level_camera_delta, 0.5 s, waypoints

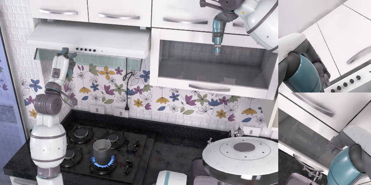R 321 392 1075, 0 100 0, 22 0 98, 119, tips 21 -14 152, 30 130 154, 6 130 155. L -285 482 1152, 23 -4 97, 0 100 4, 0, tips 31 -55 101, 26 -61 154, 8 -55 93. Camera 1265, 1 50 87, 100 -1 0

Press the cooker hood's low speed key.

R500500500 L509504553t499500499i500502500m500500499
